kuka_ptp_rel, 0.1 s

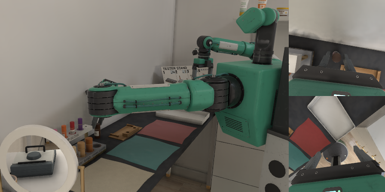R joints 107 37 -86 113 -72 98 -102, 486 -122 266, 0 0 -100, 0 -100 0, 110. L joints 86 73 -93 105 68 -74 65, 594 477 73, 30 16 -94, 48 -88 0, 44. Torso joints 544. Base. Camera -581 1009 567, 79 -55 -26, -56 -83 3

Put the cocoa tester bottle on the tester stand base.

R: PTP_REL {A1 -0.11, A2 0.02, A3 -0.07, A4 0.08, A5 -0.13, A6 -0.10, A7 0.03}
L: PTP_REL {A1 0.82, A2 -0.16, A3 -1.91, A4 -0.23, A5 -0.15, A6 1.11, A7 0.36}
SET_torso({t1 1.3})
